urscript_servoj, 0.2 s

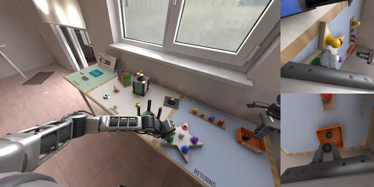R joints 55 56 -55 54 67 -93 -71, 447 -521 91, -18 -6 -98, 89 -44 -14, 26. L joints 43 19 -83 95 -145 39 -80, 391 -112 39, 28 -67 -69, 21 -65 73, 0. Torso joints 456. Base. Camera 120 18 555, 72 15 -68, 21 -98 0
servoj([0.9596, 0.9724, -0.9548, 0.9475, 1.1693, -1.6308, -1.2317]) # right
rq_move(196) # right
servoj([0.7509, 0.3326, -1.4496, 1.6663, -2.5256, 0.6813, -1.3948]) # left
rq_move(255) # left
set_torso([0.456])
set_base([0.000, 0.000, 0.0000])

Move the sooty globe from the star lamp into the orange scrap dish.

servoj([0.9925, 0.9183, -0.9678, 0.7630, 1.1329, -1.5874, -1.3499]) # right
rq_move(254) # right
servoj([0.7461, 0.3191, -1.4625, 1.6318, -2.5244, 0.6878, -1.3998]) # left
set_base([0.000, 0.000, 0.0002])
